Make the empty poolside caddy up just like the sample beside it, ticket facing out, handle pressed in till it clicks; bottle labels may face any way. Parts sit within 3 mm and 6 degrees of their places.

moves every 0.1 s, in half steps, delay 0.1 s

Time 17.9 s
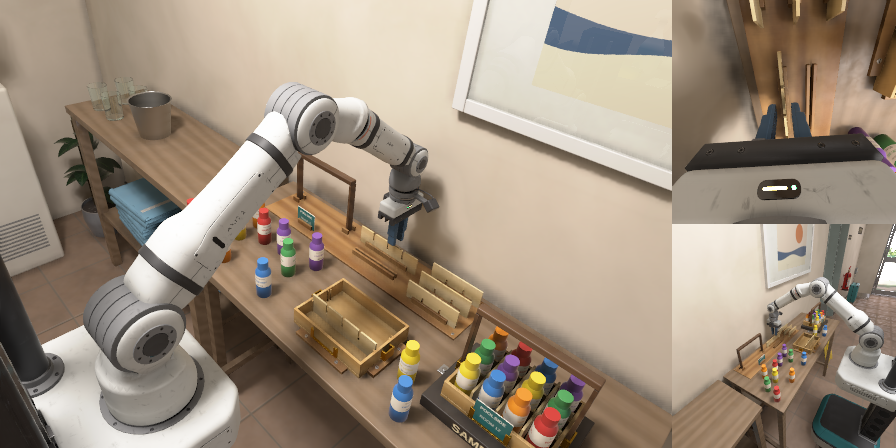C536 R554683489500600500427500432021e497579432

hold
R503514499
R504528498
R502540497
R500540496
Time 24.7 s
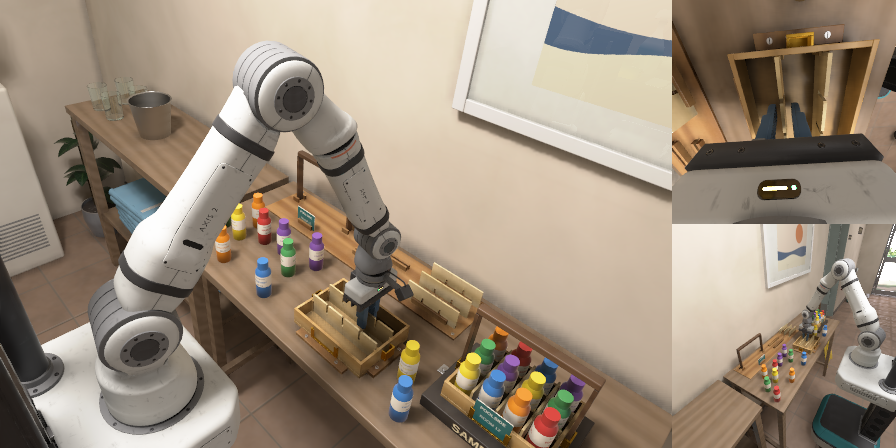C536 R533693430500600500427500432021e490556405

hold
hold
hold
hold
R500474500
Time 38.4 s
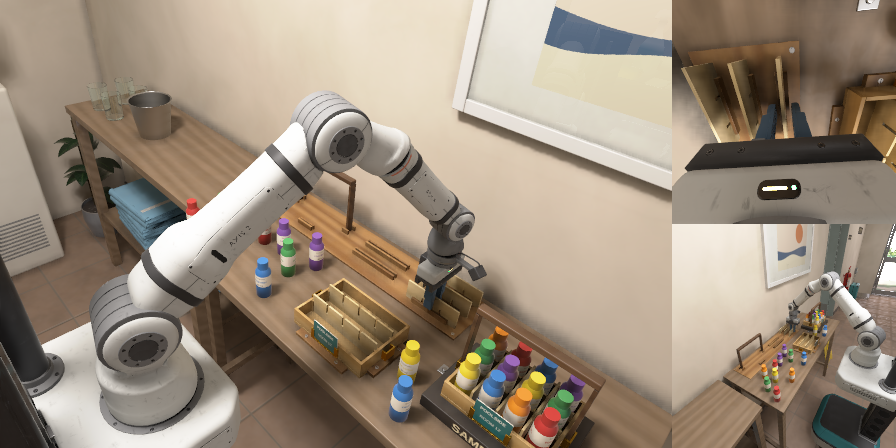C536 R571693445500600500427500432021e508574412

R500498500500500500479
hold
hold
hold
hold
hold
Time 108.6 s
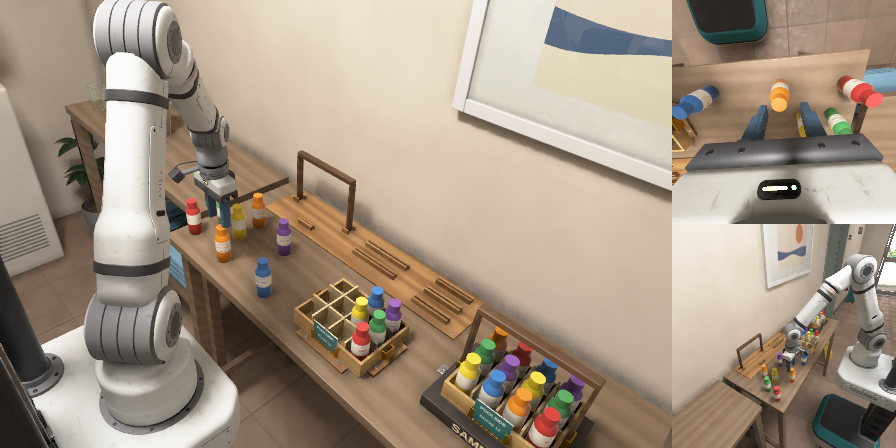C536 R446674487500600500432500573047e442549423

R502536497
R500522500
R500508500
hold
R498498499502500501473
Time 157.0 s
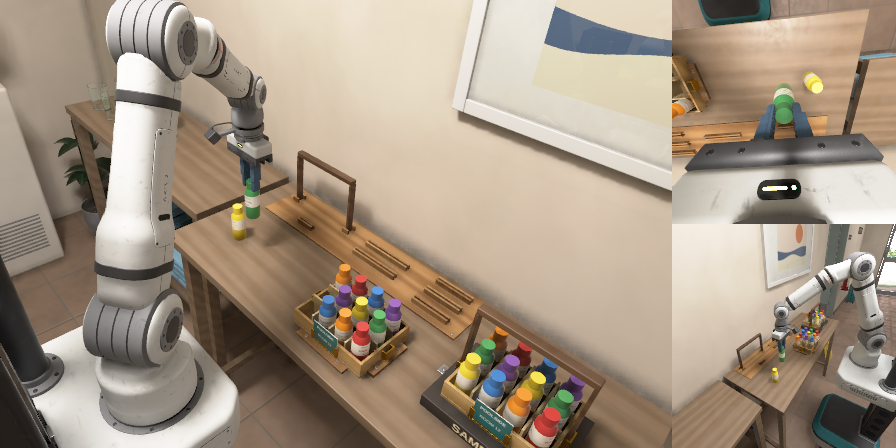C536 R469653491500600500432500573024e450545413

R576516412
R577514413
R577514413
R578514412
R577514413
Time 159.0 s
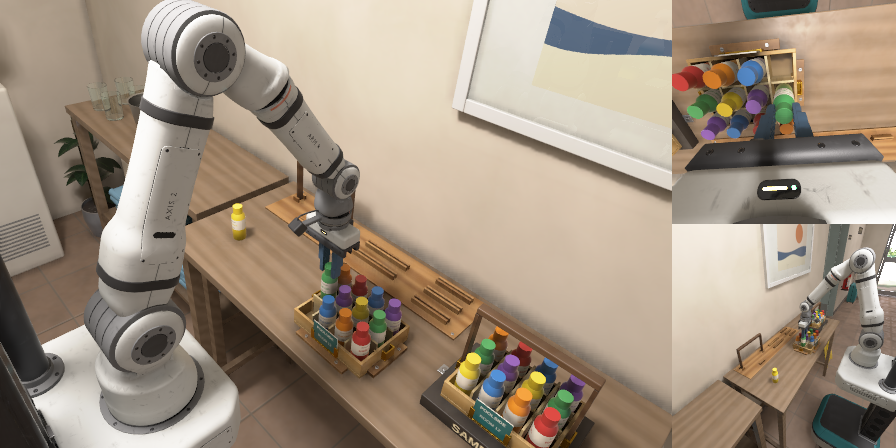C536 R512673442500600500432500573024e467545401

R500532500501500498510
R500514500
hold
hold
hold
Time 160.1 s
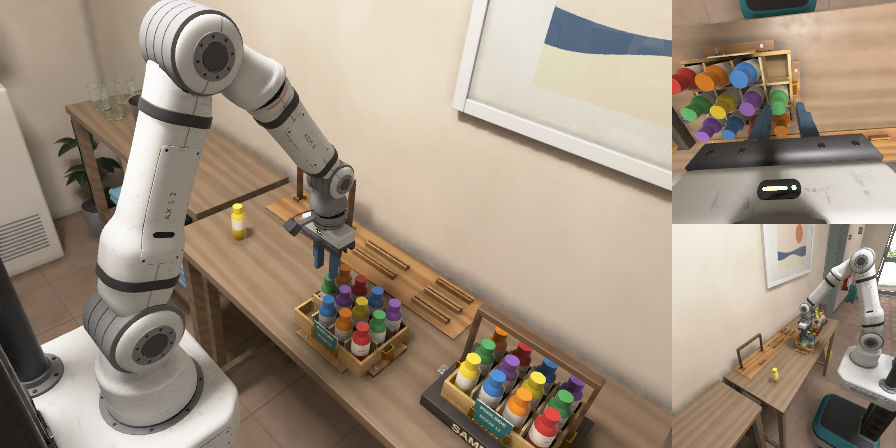C536 R508669447501600500432500573043e463543401

R432496578
R428504581
R429506583
R429506583
R427506582
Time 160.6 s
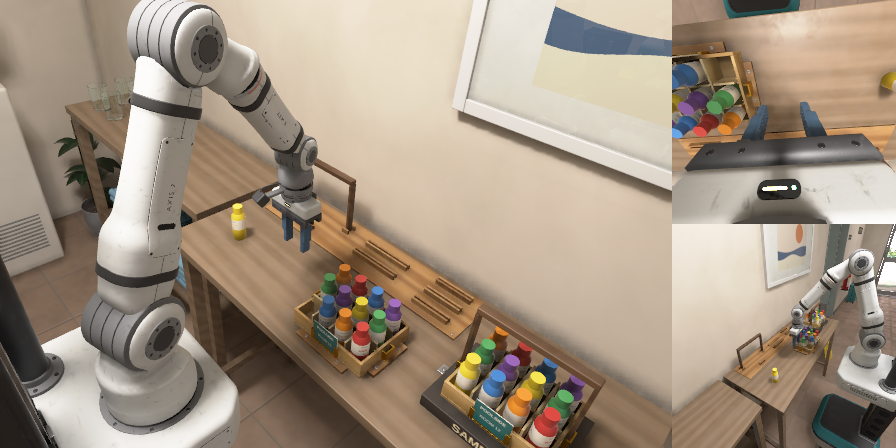C536 R490669468501600500432501573047e458545410

R427504582
R428504581501500503500
R430504582
R428506581
R427506582
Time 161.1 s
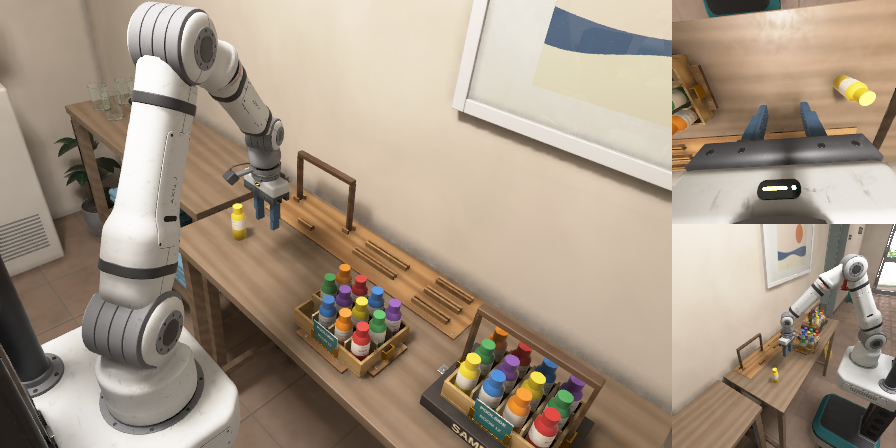C536 R471670489500600500432500573047e452550423

R427504582
R431504580
R435504573
R449504558
R465502540
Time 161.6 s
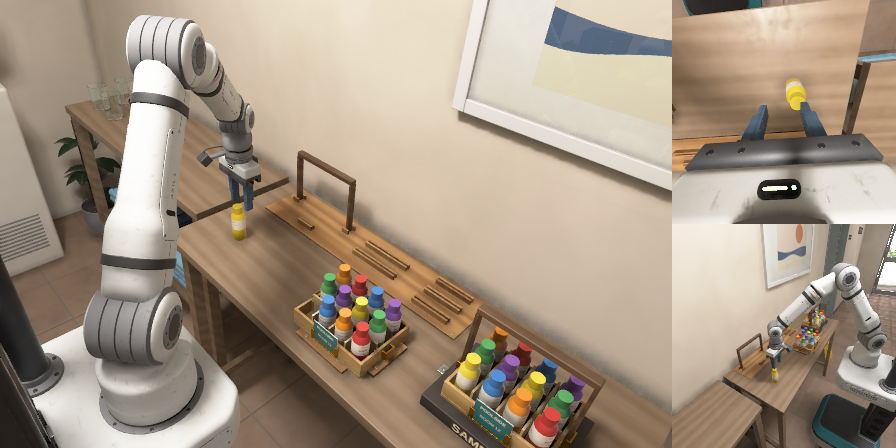C536 R455672509500600500432501573047e446557435

R483500520
hold
hold
R501500498
R501502498
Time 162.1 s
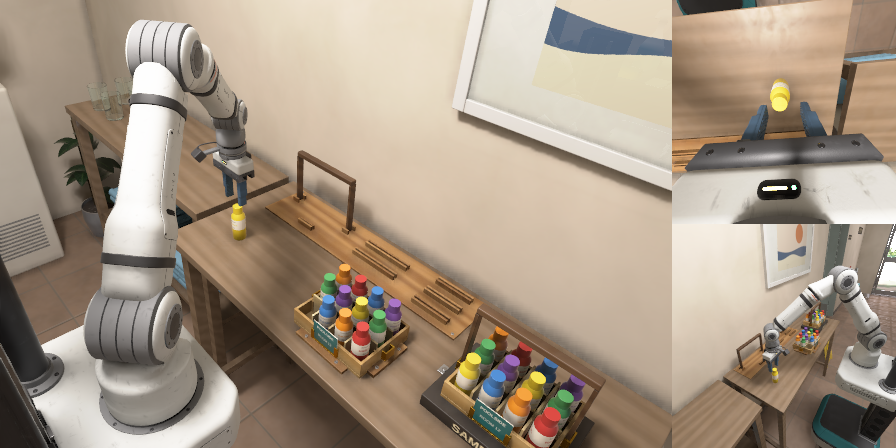C536 R452672511500600500432500573047e445558437

R504516493
R507530488
R505538491
R502534497
R498522499
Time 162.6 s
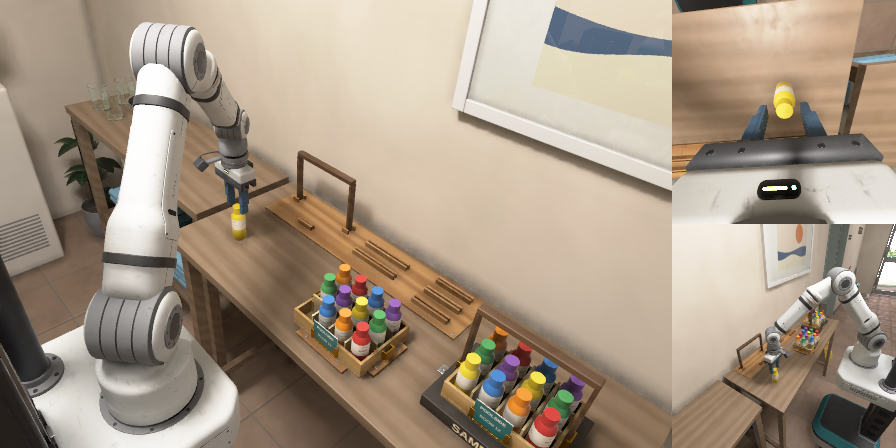C536 R453679510500600500432500573047e446560439

hold
hold
R500500500500500500473
hold
hold
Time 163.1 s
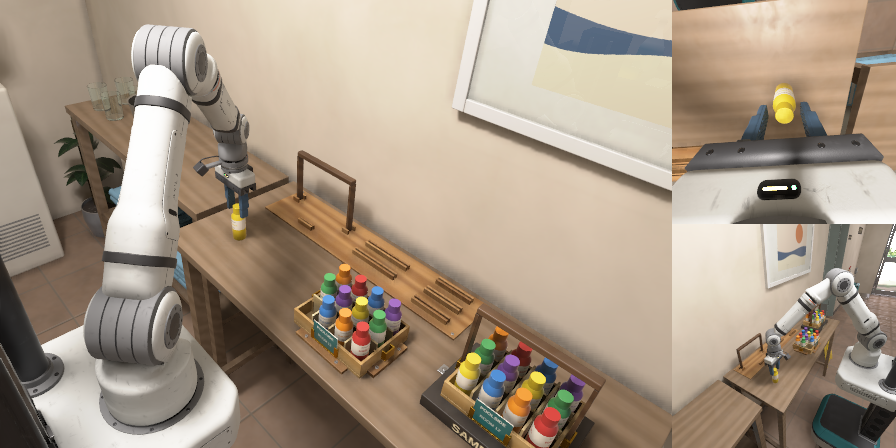C536 R453680510500600500432500573039e446561440

hold
hold
hold
hold
R500498500500500500494
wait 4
R502478497
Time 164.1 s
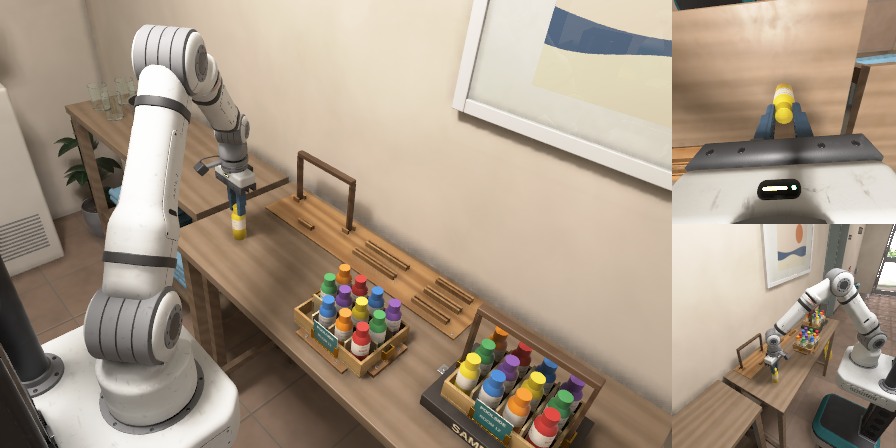C536 R453680510500600500432500573024e446561440

R507458488
R524452463
R542462437
R555472419
R558478411
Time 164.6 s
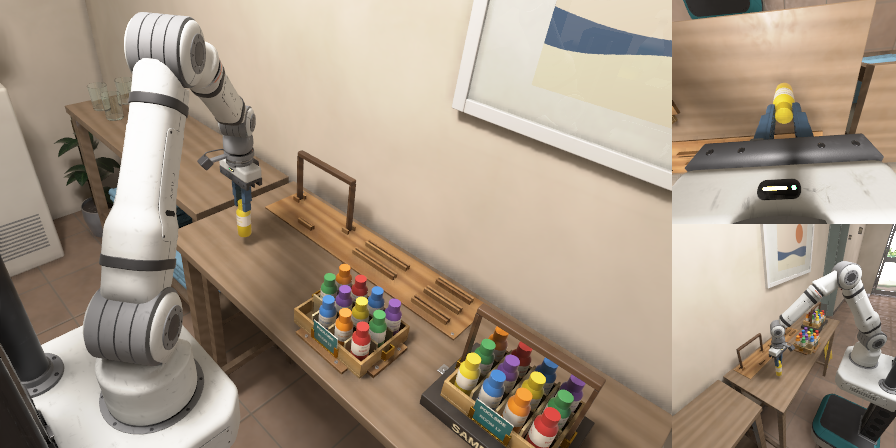C536 R461670498500600500432500573024e448552428

R558482411
R560484412
R561484410
R561482410
R560482412
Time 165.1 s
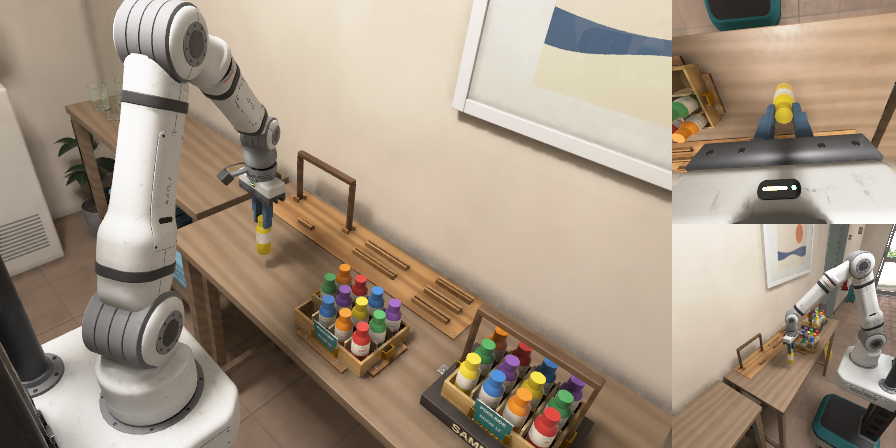C536 R476666475499600500432499573024e452544411

R560484412
R560484412
R561482410
R561482410
R561484410
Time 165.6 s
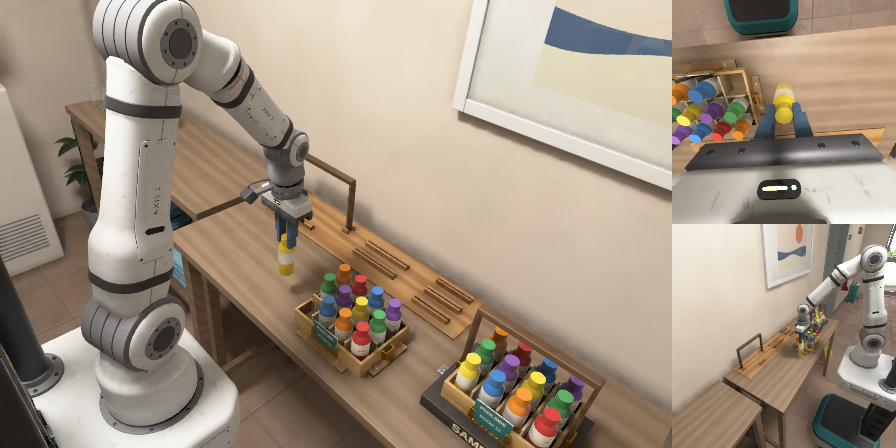C536 R491662452499600501432499573024e453540396

R559484414
R555486419
R540498440
R524510463
R513510487
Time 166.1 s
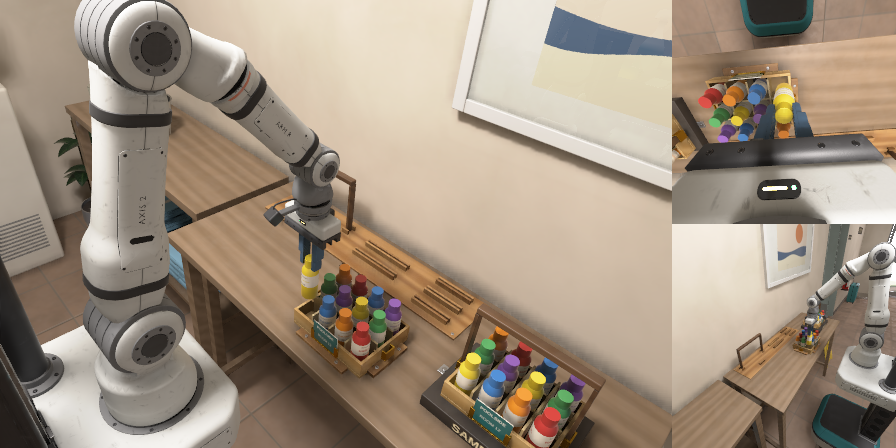C536 R503661435499600501432499573024e453539388

R505504496498500499500
hold
hold
R502524501
R502550501
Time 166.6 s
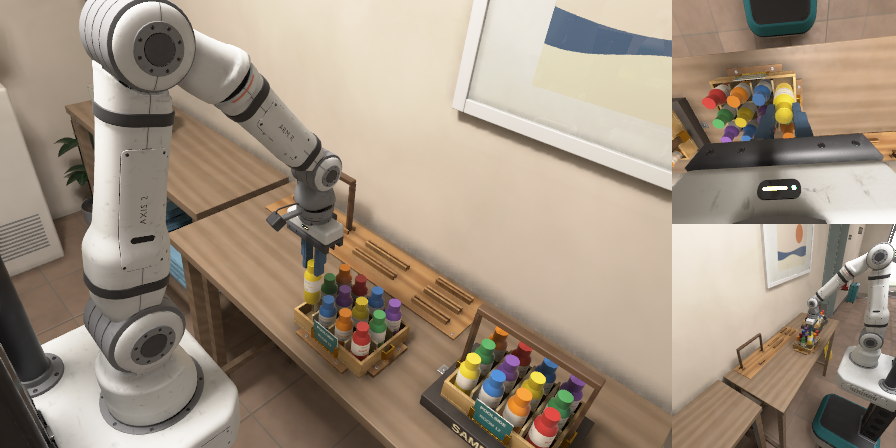C536 R503663434500600500432500573024e455539389

R502568501
R500566500
R498550499501500498500
R498532499501500498510
R498514499
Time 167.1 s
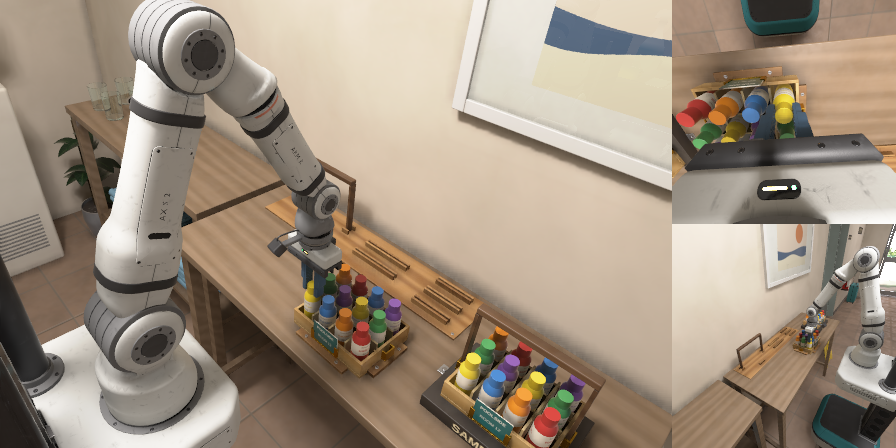C536 R503677434500600500432500573025e463543398

R500504500
hold
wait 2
R500476500
R500450504500498500507
R501434526500488500500
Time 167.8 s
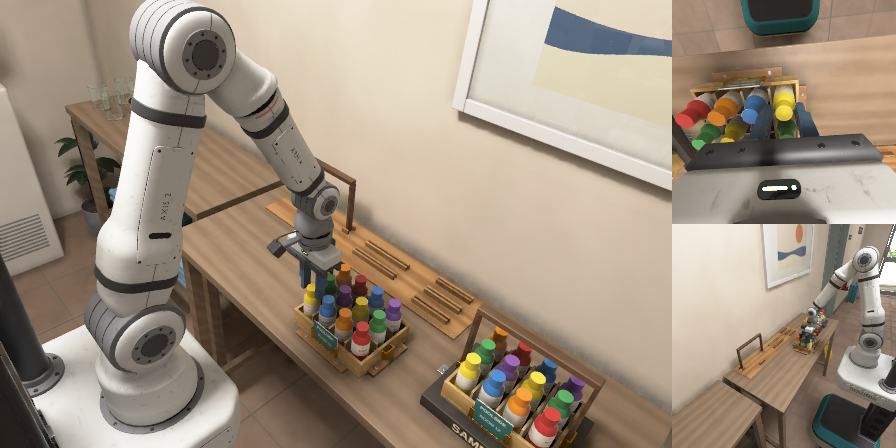C536 R503673434500600500431500573034e461541395

R503436553500476500500
R508454584500464500500
R509474601499456502500
R509486610499452502500
R508488612500452500500
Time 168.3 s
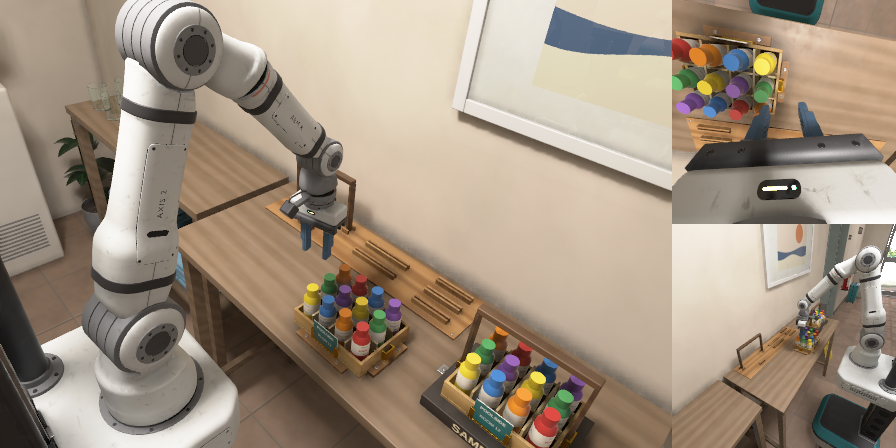C536 R505662456500600499412500547041e461543401

R507488609501452498500
R507488609500452500500
R509488610500452500500
R509486610502452501500
R510486608502452501500
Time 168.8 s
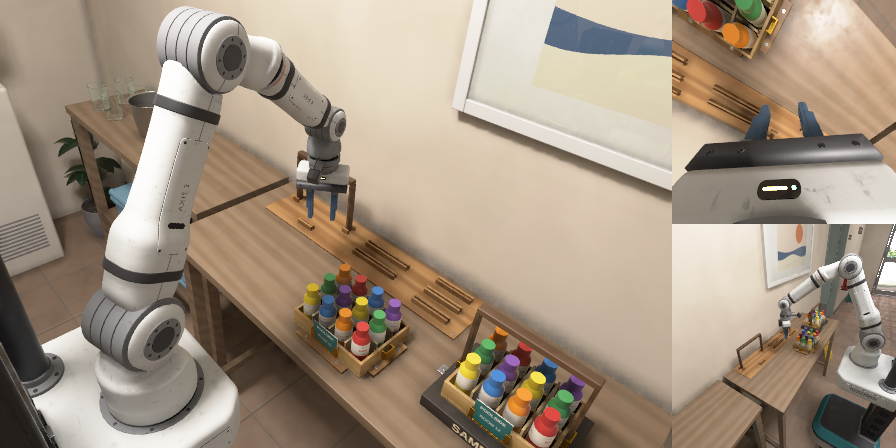C536 R507659484500600499400500505041e466551418

R510486608502452501500
R509488610501452498500
R507486609501452498500
R507486609501452498500
R510486608502452501500
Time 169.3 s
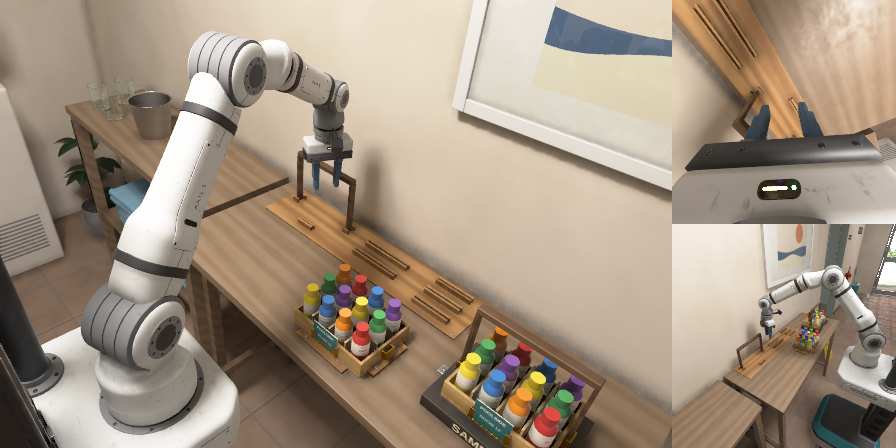C536 R510655513500600499407500462041e470564436

R509488606502454501500
R508488600500456500500
R504490579501464498500
R504492556503476499500
R503494525503488499500
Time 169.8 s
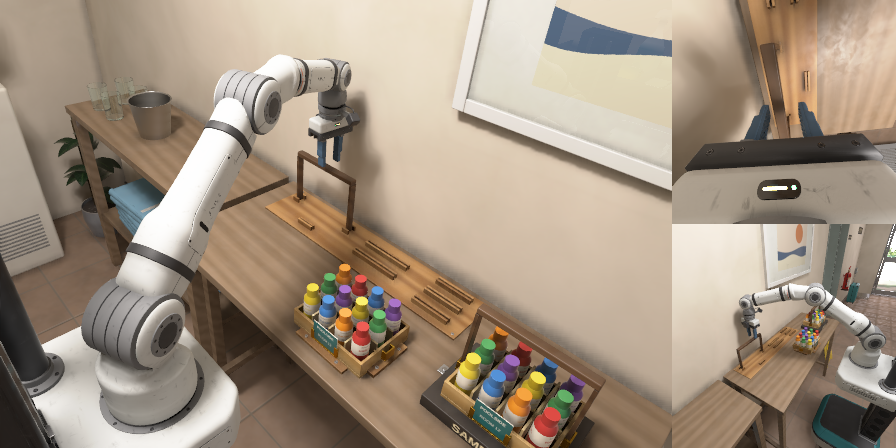C536 R512653535500600499426499433041e474582452

R502498508
hold
R500498500
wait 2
R500498500
hold
R500498500
hold
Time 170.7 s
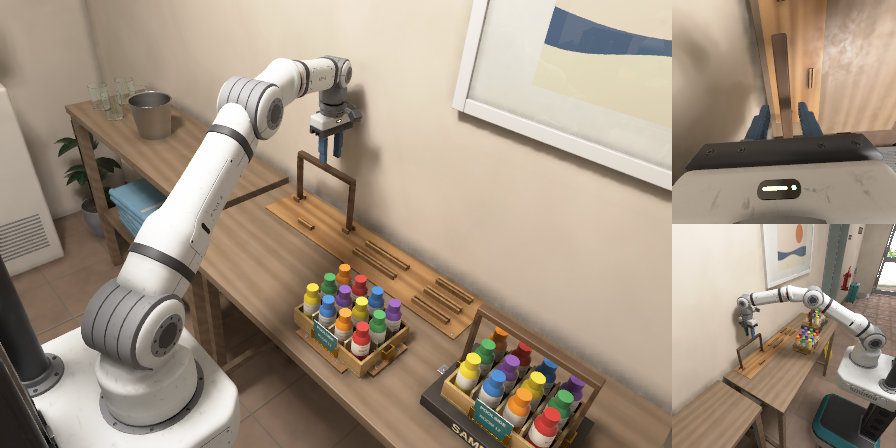C536 R512652537500600500427500432041e474584452

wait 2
R496514502
R494530506
R490540508
R490542508
R491536507
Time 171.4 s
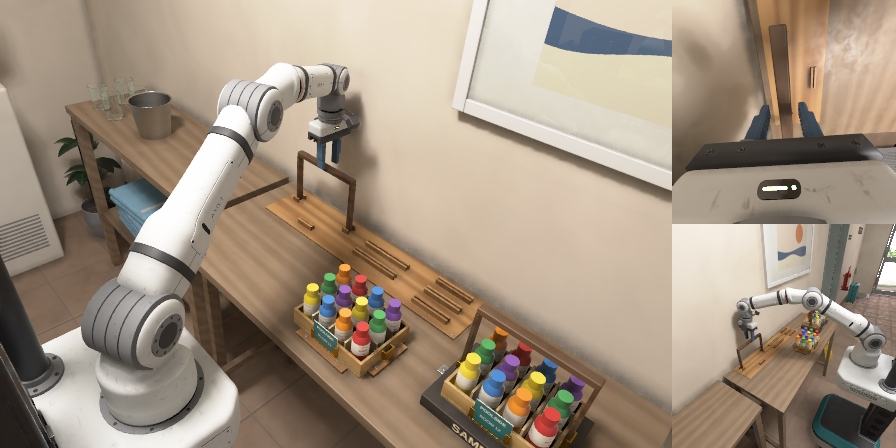C536 R510660538500600500427500432041e473586454

R494528506
R496516502
hold
hold
R500498500500500500460
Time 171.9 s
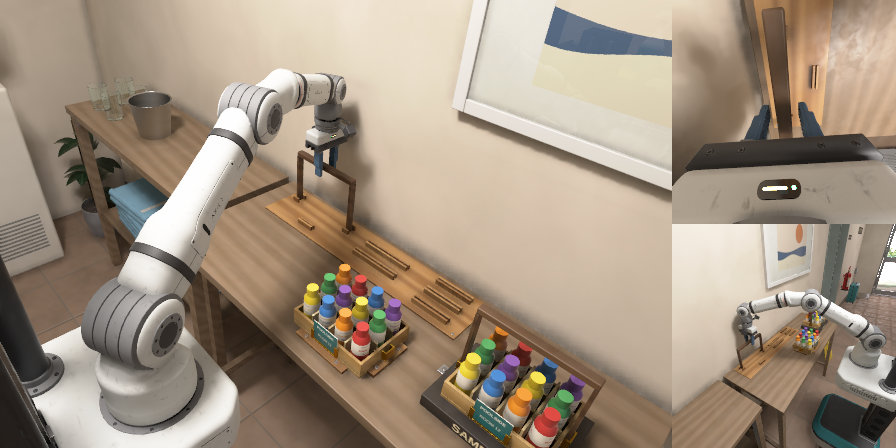C536 R509664539500600500427500432041e473587455

hold
hold
hold
hold
hold
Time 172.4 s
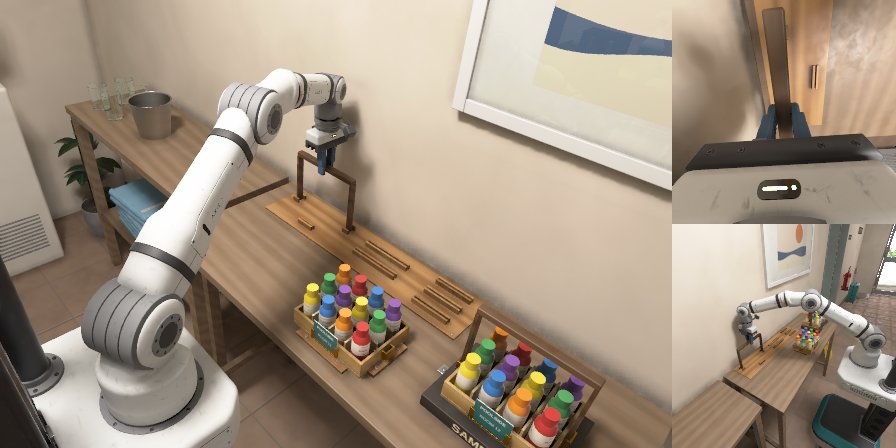C536 R509664539500600500427500432019e473587455

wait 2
R500480500
R501460498
R502444489
R503444472
R508452440
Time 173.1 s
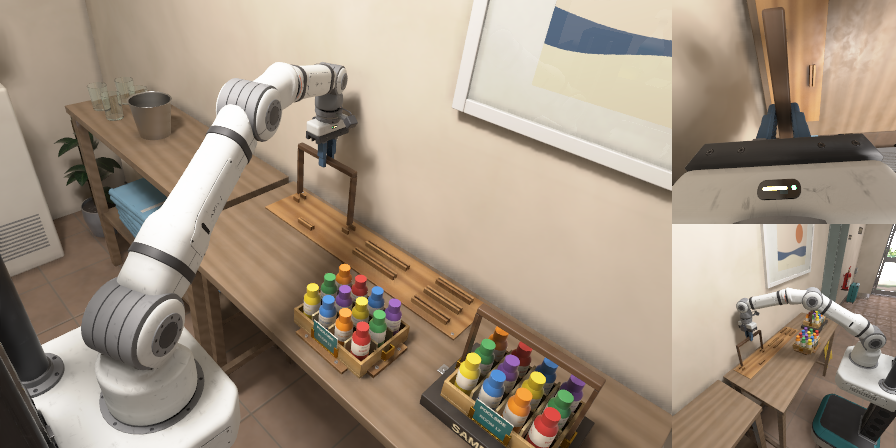C536 R510654537500600500427500432019e473583452

R511462411
R514468394
R515472393
R515474393
R515472393
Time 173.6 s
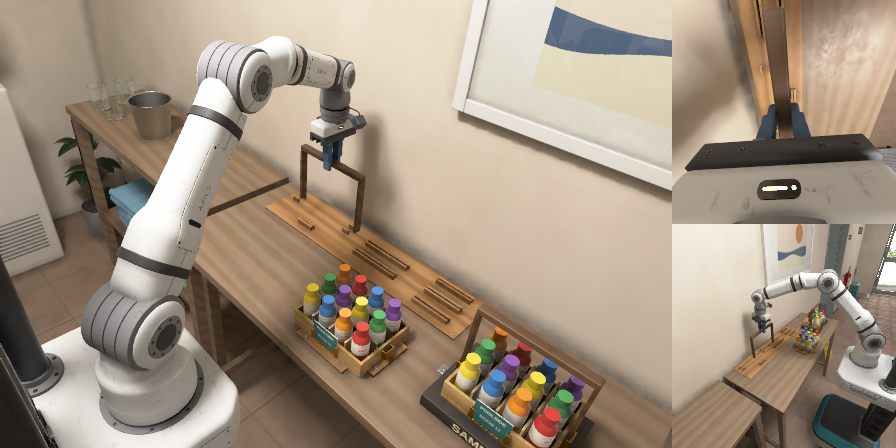C536 R514646508500600500427500432019e470561433

R515472393
R514472394
R514472394
R515472393
R515472393
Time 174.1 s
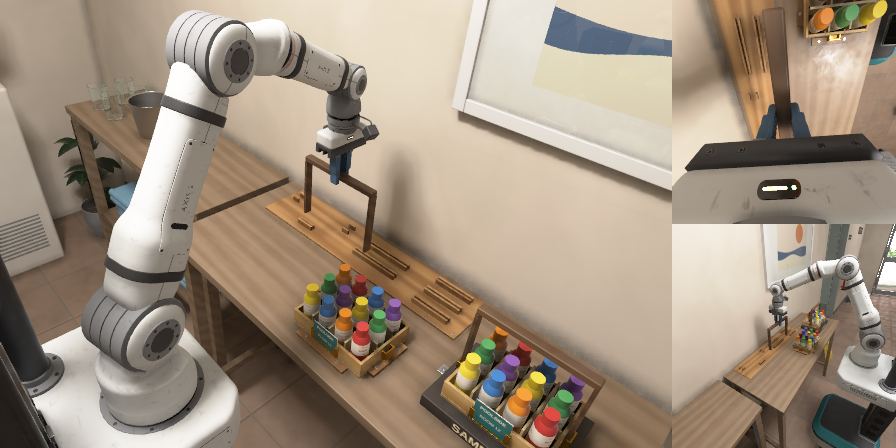C536 R517639483500600501427500432019e466548412

R516472395
R514472394
R515472393
R515472393
R515472393
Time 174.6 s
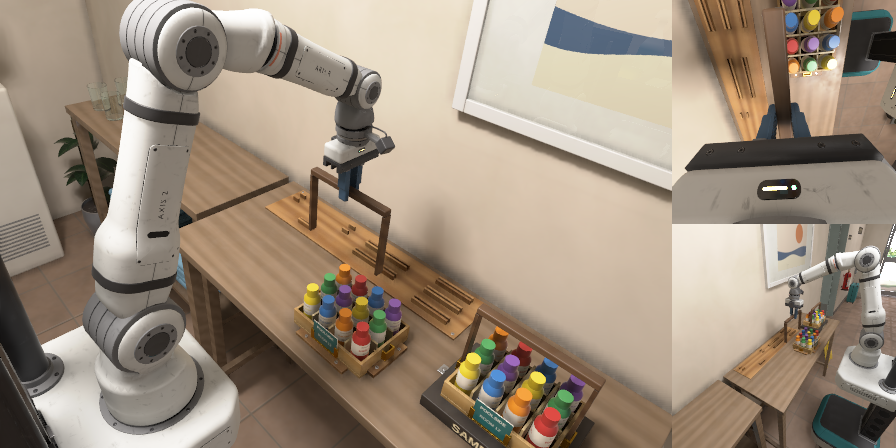C536 R521632455500600501427500432019e459541394

R515474393
R516482395
R514516410
R511554432
R508586463
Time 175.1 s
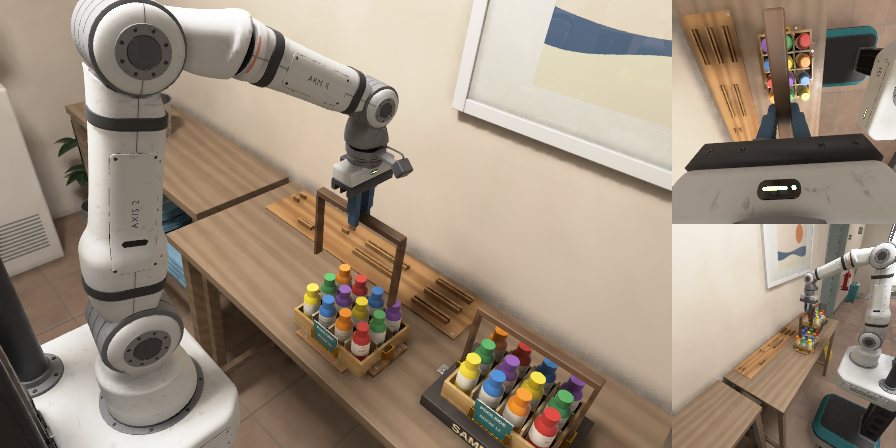C536 R524634431500600501427500432019e453538384

R504594486
R501580498498500499500
R500554500
R500526500
hold
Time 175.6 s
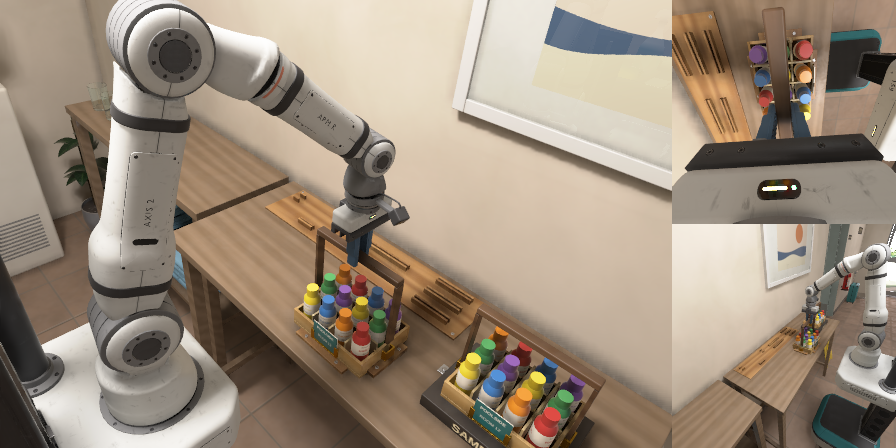C536 R524651429500600500427500432019e460540388

hold
hold
R499508502
R501518503
R501520503
R500516500
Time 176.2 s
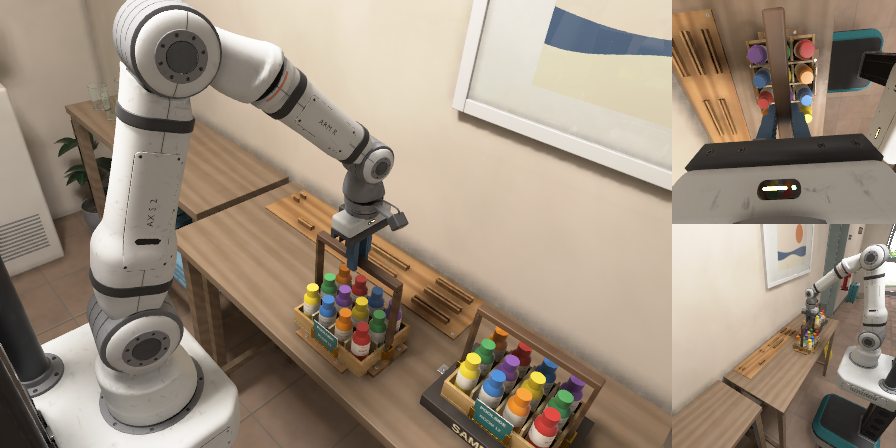C536 R525654430500600500427500432019e461540389

R500514500
R500514500
hold
hold
hold
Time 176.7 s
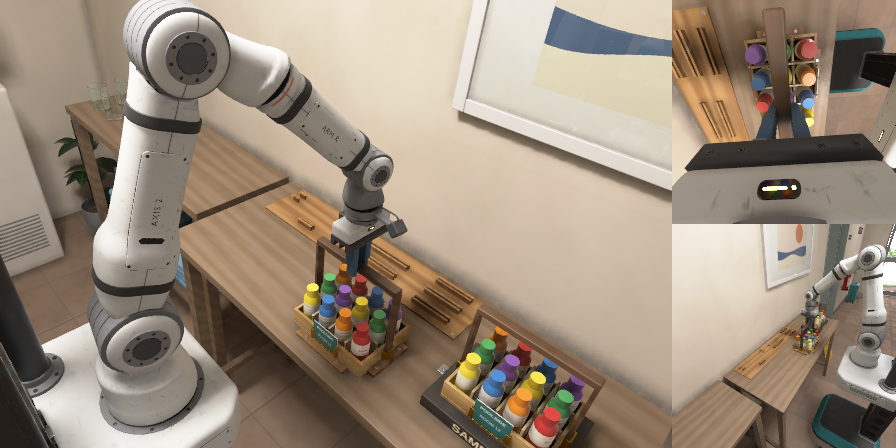C536 R525657430500600500427500432019e463541390

R500506500
R500514500
R500518500
R500516500
R500514500
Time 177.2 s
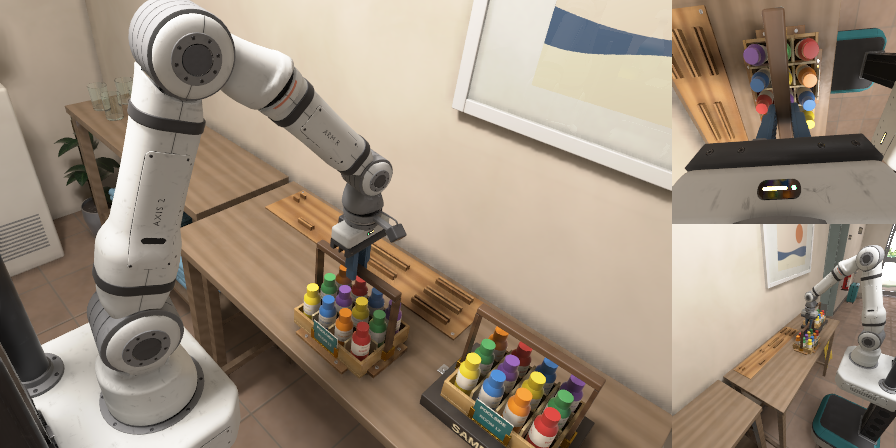C536 R524660430500600500427500432019e465542391

R500512500
R500512500
R500516500
hold
hold
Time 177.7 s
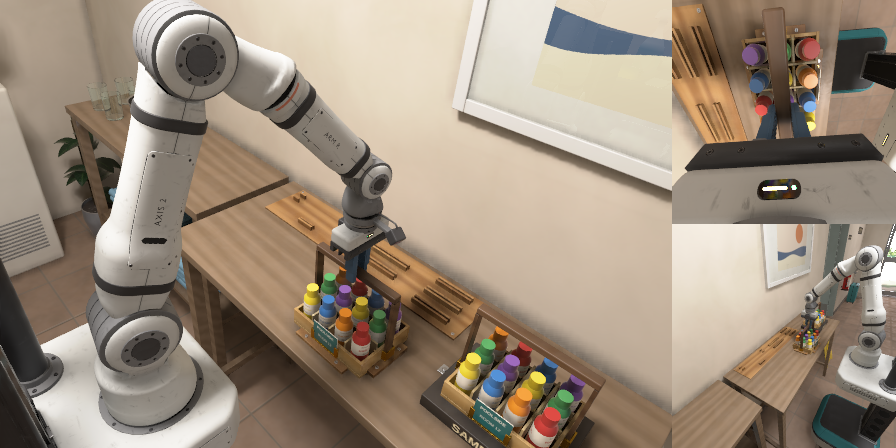C536 R525661430500600500427500432019e465542392

hold
R500510500
R498506499
R498502499
R498496499
hold
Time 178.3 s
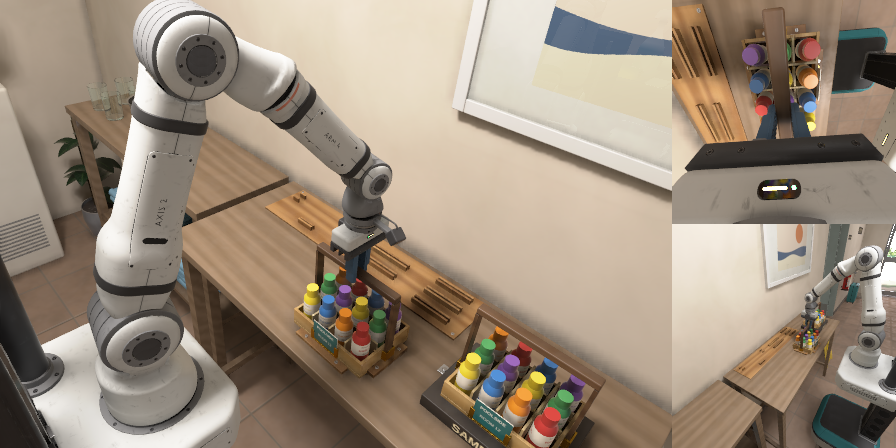C536 R525661430500600500427500432019e465542392

R500494500
hold
hold
R500496500
R500498500500500500525
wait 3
R498500499
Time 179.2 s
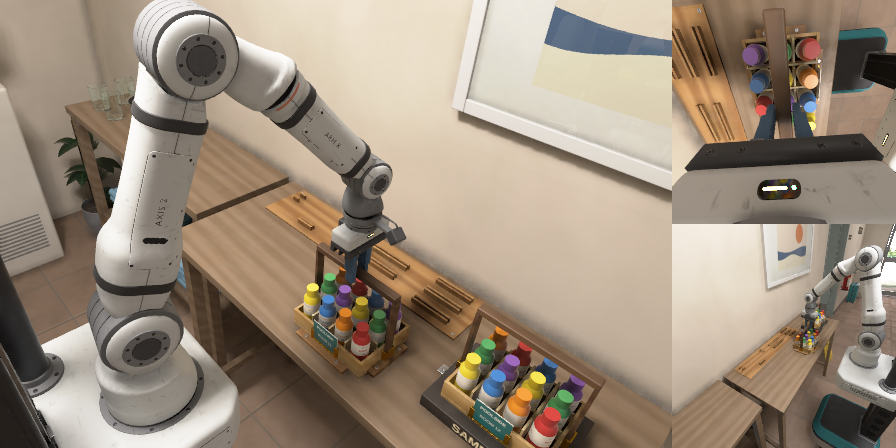C536 R525661430500600500427500432033e465542392

hold
R500496500
R500474500
R498448499500500500536
R491422492
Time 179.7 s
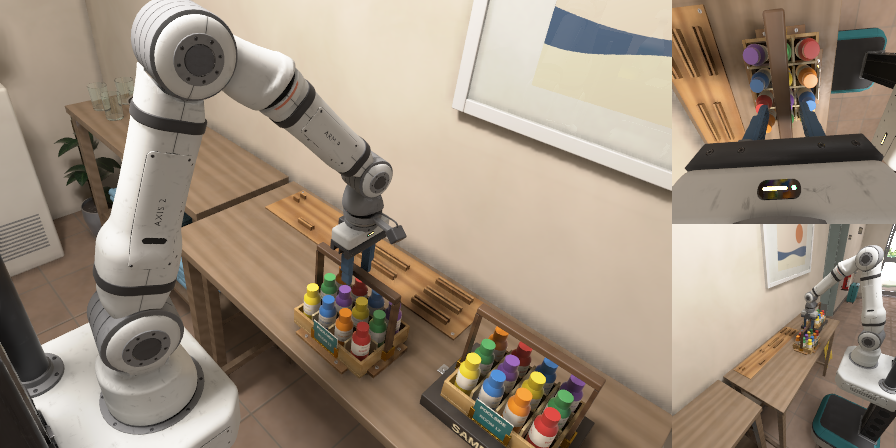C536 R525657430500600500427500432044e462541390

R482410483
R463418464
R443440447
R443464447
R458482461
